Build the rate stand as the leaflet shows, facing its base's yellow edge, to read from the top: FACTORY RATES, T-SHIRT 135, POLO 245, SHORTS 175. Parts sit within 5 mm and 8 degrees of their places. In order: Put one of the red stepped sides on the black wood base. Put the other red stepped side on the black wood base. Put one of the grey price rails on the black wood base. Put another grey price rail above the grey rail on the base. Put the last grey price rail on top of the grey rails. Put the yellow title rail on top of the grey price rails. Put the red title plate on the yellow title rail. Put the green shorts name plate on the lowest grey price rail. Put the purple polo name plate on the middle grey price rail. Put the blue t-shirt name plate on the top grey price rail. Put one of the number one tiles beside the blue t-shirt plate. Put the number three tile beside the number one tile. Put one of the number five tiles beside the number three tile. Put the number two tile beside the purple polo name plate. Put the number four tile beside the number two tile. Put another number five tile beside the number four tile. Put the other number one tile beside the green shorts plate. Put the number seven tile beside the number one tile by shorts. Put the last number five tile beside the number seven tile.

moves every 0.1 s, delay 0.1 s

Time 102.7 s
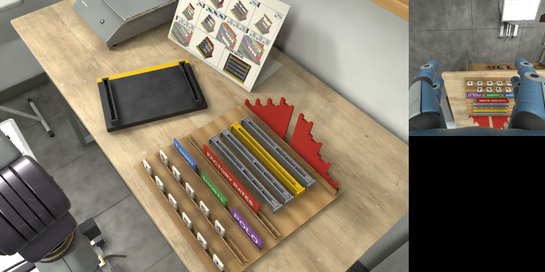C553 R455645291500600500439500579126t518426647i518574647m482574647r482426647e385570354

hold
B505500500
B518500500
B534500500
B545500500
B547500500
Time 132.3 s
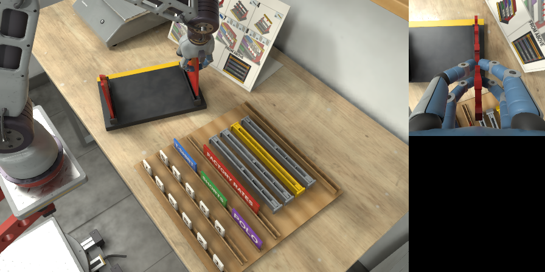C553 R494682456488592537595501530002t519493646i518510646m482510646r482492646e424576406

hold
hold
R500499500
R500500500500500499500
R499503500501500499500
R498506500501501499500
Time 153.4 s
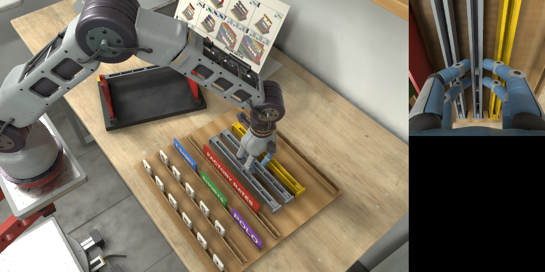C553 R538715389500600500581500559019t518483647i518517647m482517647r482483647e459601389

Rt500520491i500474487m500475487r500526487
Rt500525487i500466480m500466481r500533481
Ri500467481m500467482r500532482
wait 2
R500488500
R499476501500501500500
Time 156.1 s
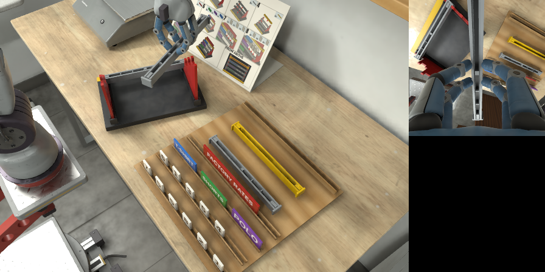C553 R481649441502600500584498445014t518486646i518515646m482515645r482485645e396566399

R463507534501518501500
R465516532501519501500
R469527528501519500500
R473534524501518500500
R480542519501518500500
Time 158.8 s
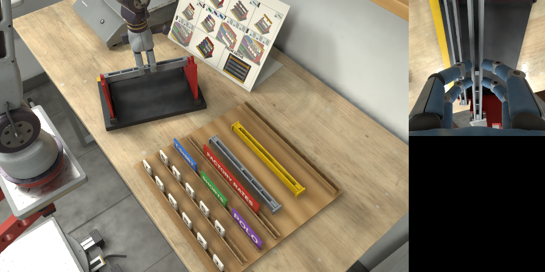C553 R456694464501600501531500405014t518486646i518515646m482515645r482485645e403570414

R499503500
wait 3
Rt500512495i500482492m500483493r500517493
Rt500501500i500499500m500499500r500501500
Rt500499500i500501500m500501500r500499500
R500501500
Rt500500499
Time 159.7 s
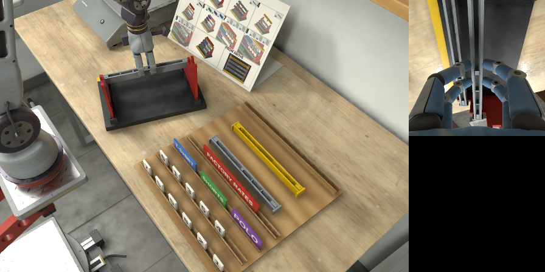C553 R455695464501600500531500405018t518484646i518517646m482517646r482483646e404570414

Rt500499500i500500499m500500499r500499500
Rt500496500i500503500m500503500r500497500
Ri500504500m500504500r500496500
Ri500503500m500503500r500498500
Rt500499500i500502500m500502500r500499500
R500494500i500499500m500500501
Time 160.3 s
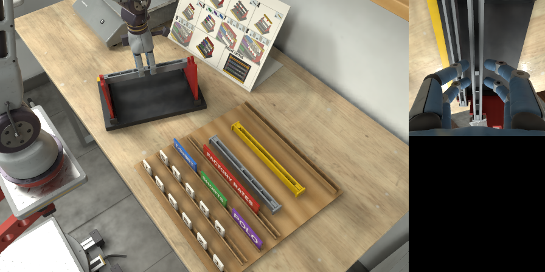C553 R455695464501600500531500405026t518480646i518521646m482521646r482480646e404570415

R501485499t500505499i500493499m500493499r500506499
R505481494500497501500t500501501i500499501m500499501r500500501
R513483487500492501500t500503499i500496499m500496499r500505499
R520489479500487500500t500498501i500502501m500502501r500498501
R524494474500483500500
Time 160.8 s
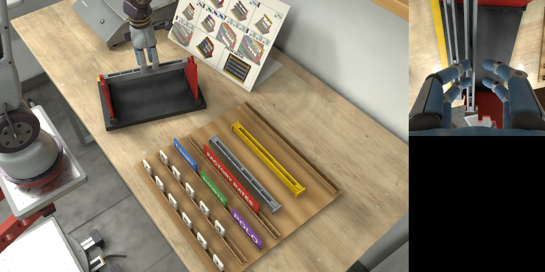C553 R460687459500600500541500409019t518482646i518517646m482517646r482483646e402569410

R526498471500481501500
R527500471499481501500
R526501471499481500500i500501500m500501500
R526502471499481500500
R527503471499480500500
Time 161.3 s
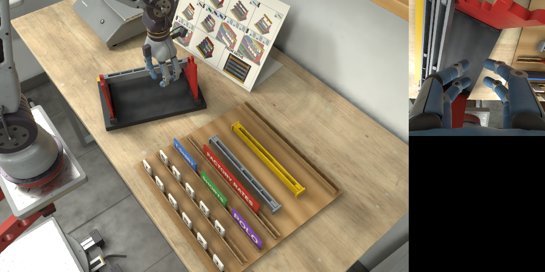C553 R474687443499600500570500429024t518480647i518520647m482519647r482481646e408570406

R527504471500480501500
R527505471500481501500
R527505471500481500500
R526505471499480500500
R526506471499480500500
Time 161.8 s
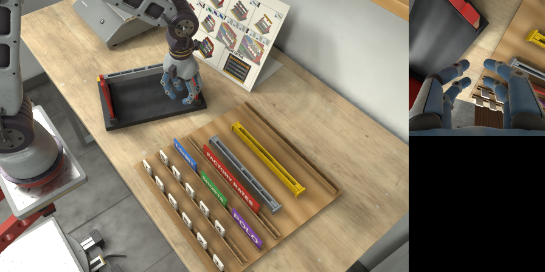C553 R489690428498600499591501459024t518480647i518520647m482520647r482481646e417573403

R526507471500481501500
R526507471500481501500
R527507472500481500500
R527507472500480500500
R526508471500480501500
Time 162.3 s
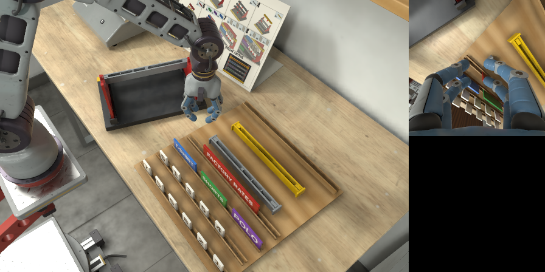C553 R503693412497600499600503494024t518480647i518520647m482520647r482481646e429577399

R525509471500481501500
R526509472500481501500
R526510472500481500500
R526511472500481500500
R525512472500480501500
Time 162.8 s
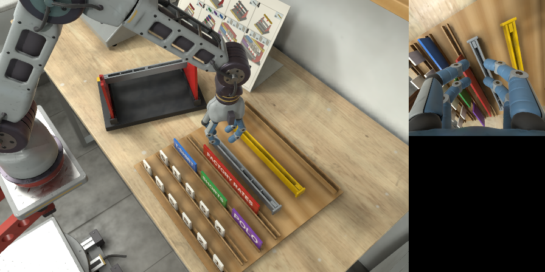C553 R517699397496600498595505530024t518480647i518520647m482520647r482481646e441585394

R525514473500480501500
R524515473500481501500
R521517477500484500500
R516519482500489500500
R510515489500494500500
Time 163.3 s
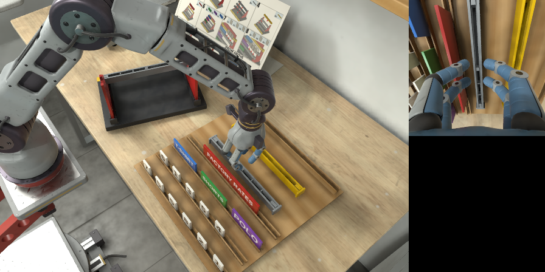C553 R529707384495600497581506558024t518480647i518520647m482520647r482481646e453594388

R505507495
hold
hold
hold
R499507501500501500500
R499514502
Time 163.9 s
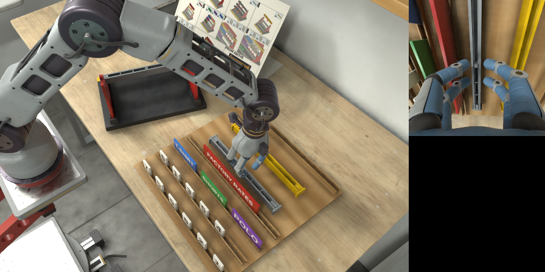C553 R530709382495600497581506559024t518480647i518520647m482520647r482481646e454596387

R499515501
R499512500
R500508500
hold
R500500500
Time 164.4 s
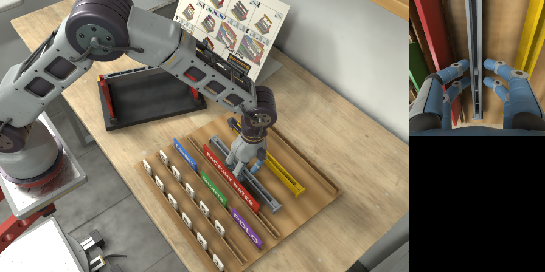C553 R530715383495600497581506558024t518480647i518520647m482520647r482481647e456598387

Rt500502500i500498500m500498500r500502500
Rt500506500i500495500m500495500r500505500
Ri500495500m500495500
Rt500506500i500495500m500495500r500505500
Rt500506497i500493497m500493497r500507497
Rt500515493i500479491m500479491r500520491
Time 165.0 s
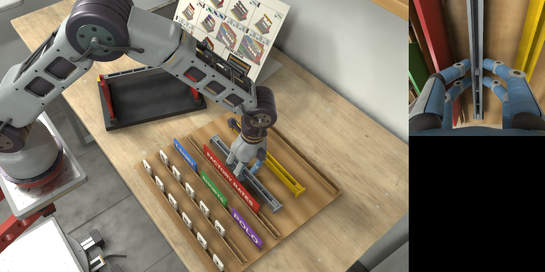C553 R530715383495600497581506558017t518484648i518517647m482517647r482484647e456598387

Rt500523488i500468482m500468482r500531483
Rt500524487i500465480m500465480r500533481
hold
Rm500466481r500532482
hold
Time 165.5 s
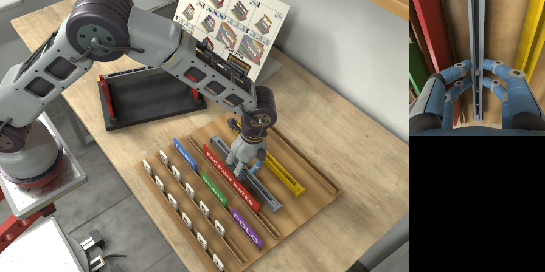C553 R530715383495600497581506558014t518486646i518516646m482515646r482486646e456598387

hold
R499488501499502499500
R498474502500504499500
R494460506500509499500
R490453510500515500500
R485450515500518499500
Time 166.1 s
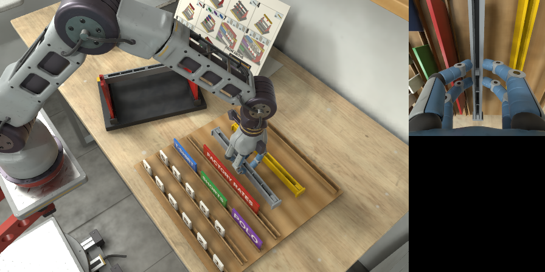C553 R528703385496600497587505550014t518486646i518516646m482515646r482486646e448590389

R483452517500519499500
R479453521501519500500
R477455522501519500500
R476456523500519499500
R475458525500519500500
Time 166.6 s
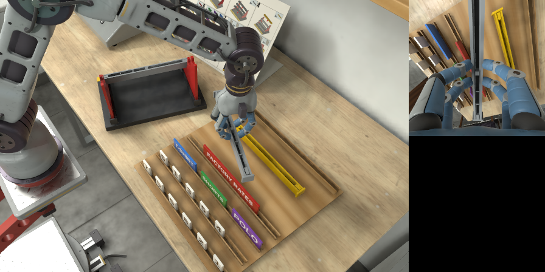C553 R518677395497600499599503517014t518486646i518516646m482515646r482486646e430578393

R474460526501519500500
R473462527501519500500
R472463529501519500500
R471465530501519500500
R469466530501519500500
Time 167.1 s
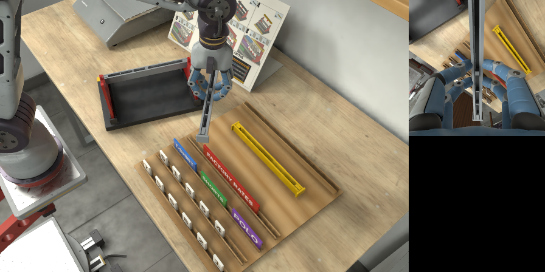C553 R504658408498600500599502484014t518486646i518516646m482515646r482486646e415571395

R468469531501519500500
R467473533501519500500
R465476535501519500500
R464480536501519500500
R463486536501519501500
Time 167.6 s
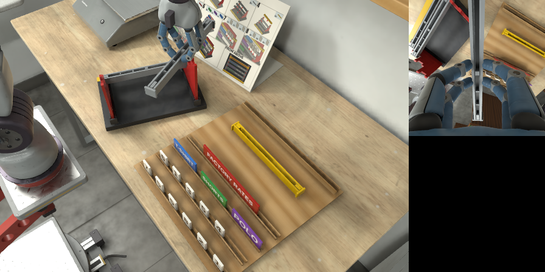C553 R485641428500600502585501448014t518486646i518516646m482515646r482486646e395566396

R463496537502519501500
R463507537502519501500
R467521533502519500500
R472533528502519500500
R478542521502519501500
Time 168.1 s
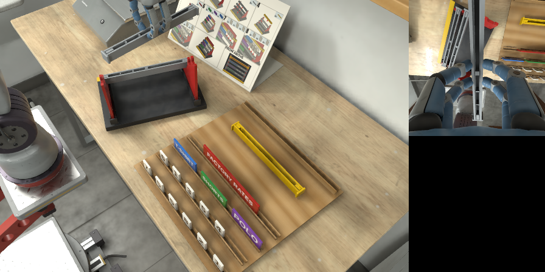C553 R466645447501600505562503421014t518486646i518516646m482515646r482486646e386565395

R484548515501519501500
R490551510501518501500
R494550506502516501500
R497543502502511500500
R498531501501506500500
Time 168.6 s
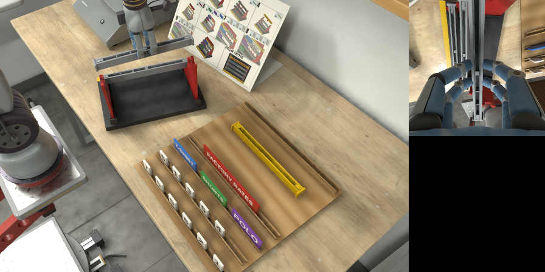C553 R459671453501600507533506406014t518486646i518516646m482515646r482486646e391566400

R499516500500503500500
R500505500
hold
hold
R498503500499499499500
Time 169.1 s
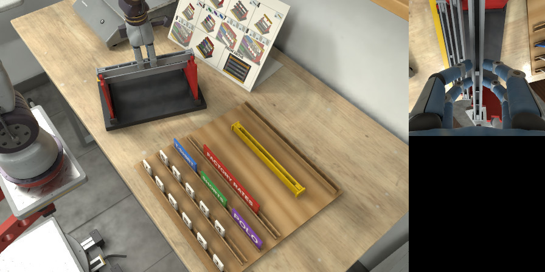C553 R459677453501600507530506405014t518486646i518516646m482515646r482486646e393566401

R497507501498499498500
R498509501
R500509500
R502507500
R503503501
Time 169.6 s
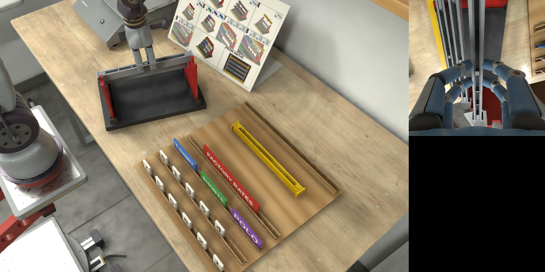C553 R458681454503600505531504405014t518486646i518516646m482515646r482486646e394566402

R503503501500500501500
R501504501499500502500
R500506500499500502500t500522489i500465479m500466480r500531483
R499505500
R499504500500500501500
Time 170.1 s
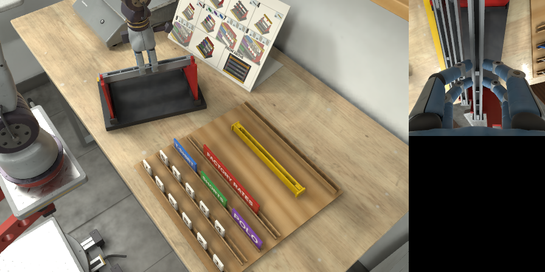C553 R459684454501600504531504405014t518486646i518516646m482515646r482486646e397567404

R499503500
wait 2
Rt500517492i500473486m500473487r500525488
Rt500506498i500490497m500490497r500509497
Rt500499500i500500501m500500501r500500501
Ri500501500m500501500r500499500
hold
Rt500500499i500500499m500500499r500500499
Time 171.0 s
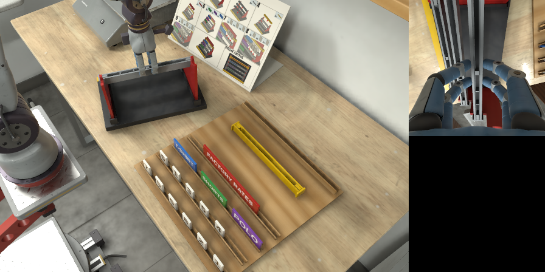C553 R459685454500600504531504405018t518484646i518518647m482517647r482483646e398567405

Rt500498499i500502499m500502499r500498499
Rt500494500i500505500m500505500r500495500
Ri500505500m500505500r500495500
Ri500503501m500503501r500497501
R500498500t500501500i500499500m500499500r500501500
R500490499t500502499i500496499m500496499r500503499
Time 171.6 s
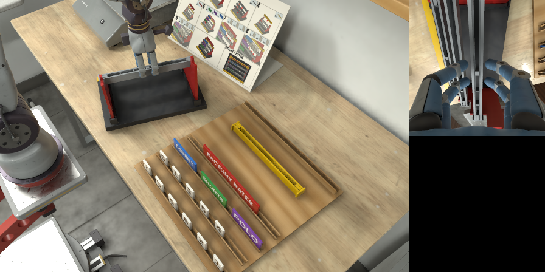C553 R459685454500600504531504405028t518478646i518522647m482522647r482479646e397567404

R502480498t500508497i500487496m500488496r500512496
R509475494500504500500t500499500i500500501m500500501r500499500
R519476488500509500500t500503500i500495499m500495499r500505499
R531483480499513501500t500497502i500505502m500505502r500495502
R540492474499516501500r500497502
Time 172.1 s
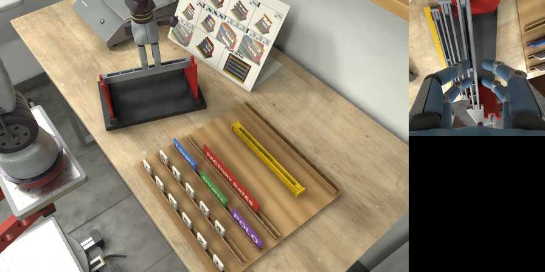C553 R464674450500600504522504403018t518482645i518516645m482516645r482484645e395566401

R544501471499517501500t500498501
R543505470499517500500
R544509471499517500500r500499500
R543511471499517500500
R543514472499517500500
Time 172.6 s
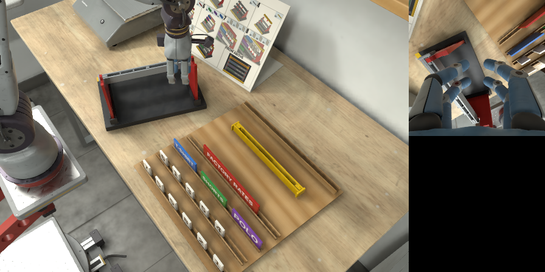C553 R490676433499600503487503401024t518480646i518520647m482520647r482480647e412570402

R543514472499517499500
R543516472499517499500
R542517472499517500500
R541519472499517500500
R541519472499516500500
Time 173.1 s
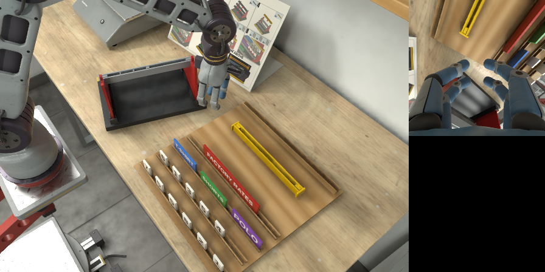C553 R513685417499600502457502410024t518480646i518520647m482520647r482480647e431579400

R541520473499516499500
R540521473499517499500
R540522474499517499500
R539524474499517500500
R538527475499517500500
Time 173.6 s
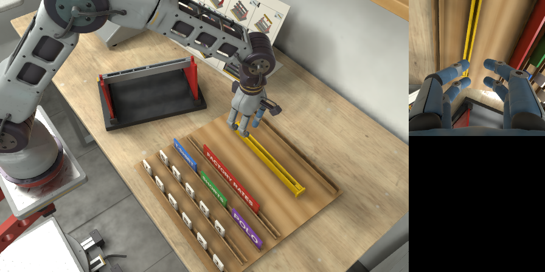C553 R535697403499600501431500428024t518480646i518520647m482520647r482480647e451593396

R535528476499516499500
R526526482499511499500
R516521489500505499500
R507513496500502499500
R502504499
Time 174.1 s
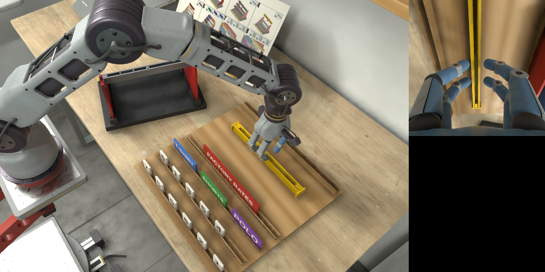C553 R547709395500600500419500441024t518480646i518520647m482520647r482480647e462605392

R500500501
hold
R500501500
R500507500
R501513500500501501500
R501515501
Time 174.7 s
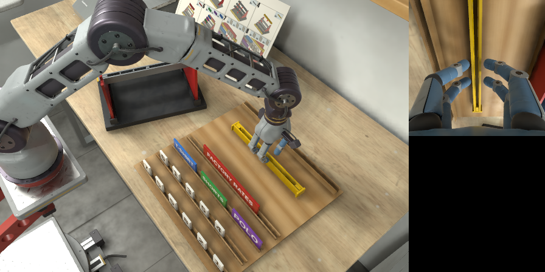C553 R547712395500600500419500441024t518480646i518520647m482520647r482480647e463606392

R500513501
R499508500
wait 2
Rt500501500i500498500m500498500r500502500
Rt500505500i500495500m500495500r500505500
Ri500495500
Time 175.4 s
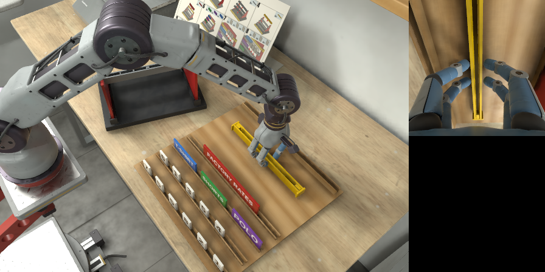C553 R547715395499600500419500442022t518481646i518519647m482519647r482481647e464608392

Rt500505500i500495500m500495500r500505500
Rt500504498i500493497m500493497r500507497
Rt500513494i500480491m500480491r500520491
Rt500522489i500468483m500469483r500531483
Rt500524488i500466481m500467481r500533481
Ri500467481
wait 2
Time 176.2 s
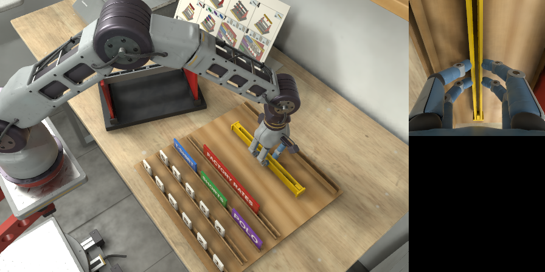C553 R547715395499600500419500442014t518485646i518515646m482515646r482485646e464608392

R497490502500499500500
R492479505500496499500
R481470511500491499500
R471468516500486500500
R464467520500483500500
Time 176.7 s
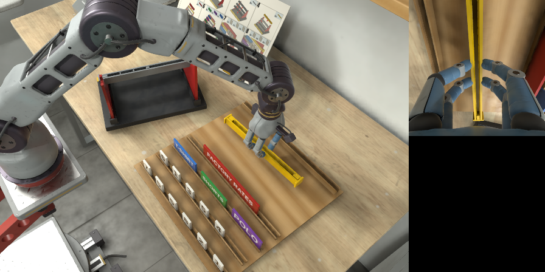C553 R540704399501600500427500432014t518485646i518515646m482515646r482485646e456598394

R462470521500482500500
R461472522500482500500
R460473522500482500500
R460473522500482500500
R460474523500482500500
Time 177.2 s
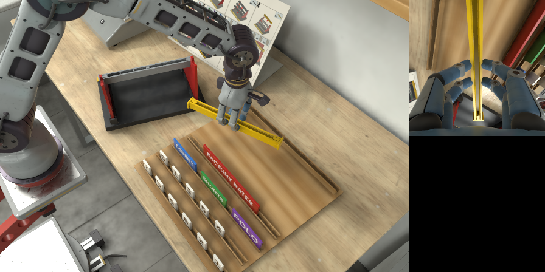C553 R518689411502600500454501411014t518485646i518515646m482515646r482485646e435581399

R459476523500482501500
R458476523500483501500
R458477523500483500500
R458478524500482500500
R458479524500482500500
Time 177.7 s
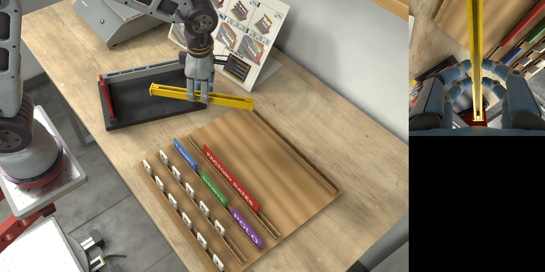C553 R498678422503600500482500402014t518485646i518515646m482515646r482485646e417572400

R458479524500482500500
R457480524500482501500
R457482524500483501500
R456485524500483500500
R458489523500484500500
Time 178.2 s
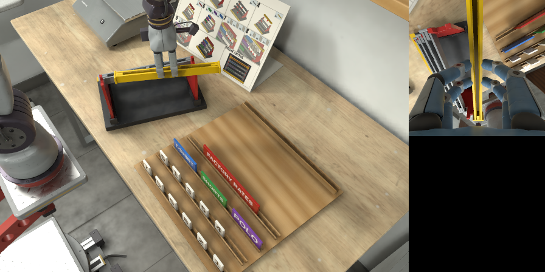C553 R472667437503600500518500402014t518485646i518515646m482515646r482485646e393566397

R468498518500489500500
R479505512500494501500
R490505507
R497501503
R500500500
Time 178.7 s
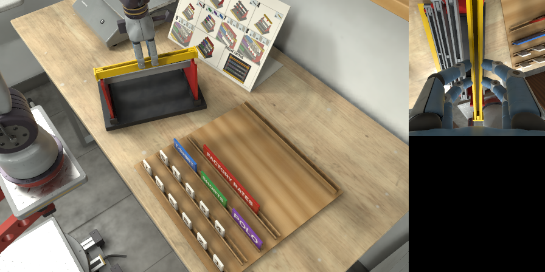C553 R462667442503600500529499404014t518485646i518515646m482515646r482485646e388565396

hold
hold
R499503500501500499500
R499507500
R499509500
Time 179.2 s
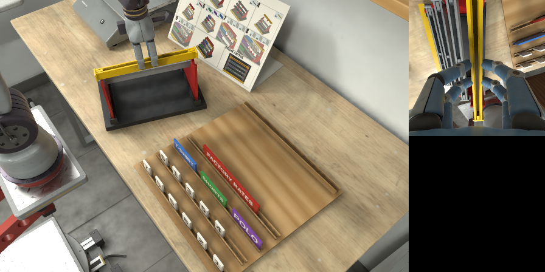C553 R462668442504600501529500404014t518485646i518515646m482515646r482485646e387565396

R500509500
R501506500
R503504501
R503503501500500501500
R502504501
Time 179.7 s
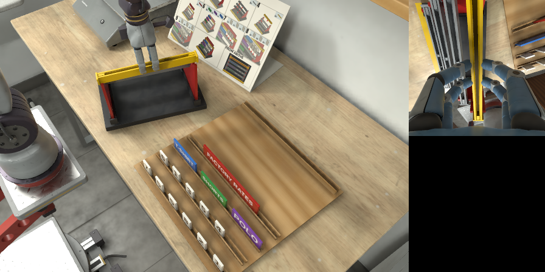C553 R462672443503600501529500404014t518485646i518515646m482515646r482485646e390565397

R500505500500500502500
R499505500
R499505500
R499503500
hold
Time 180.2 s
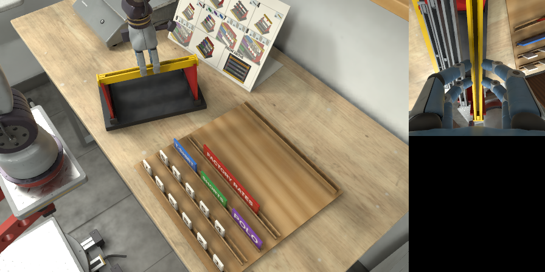C553 R462674443501600501529501404014t518485646i518515646m482515646r482485646e391566398

hold
R500501500t500512495i500482492m500483493r500517493
Rt500499500i500499500m500499500r500501500
Ri500501500m500501500r500499500
hold
Rt500500499
Rt500499500i500501500m500501500r500500499
Rt500496500i500503500m500503500r500497500
Ri500504500m500504500r500496500
Rt500498500i500502500m500502500r500497500
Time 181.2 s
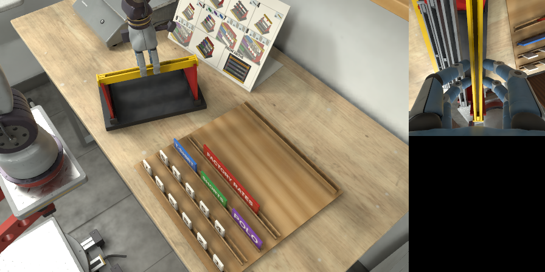C553 R462674443501600501529501404022t518480646i518518646m482519646r482481646e391566398

Rt500499500i500502500m500502500r500498500
R500494499t500503501i500496501m500497501r500502501
R500483499499499500500t500504501i500496500r500503501
R503476496499496500500t500504500m500496500
R508476491500490500500i500496499m500497499r500503499
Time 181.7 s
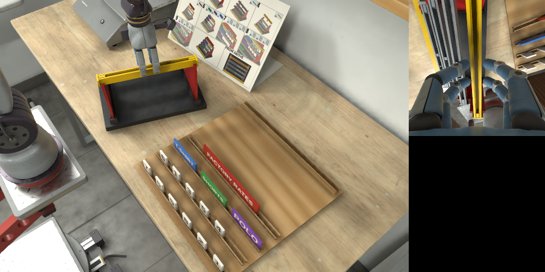C553 R462670442501600500531500405019t518482647i518517647m482518647r482481647e389565397

R514481484500485501500t500506498i500491497m500491497r500508497
R519489478500482501500t500501500i500499500m500499500r500502500
R522497474500481500500i500502501
R523502473499481500500
R523505474499481500500
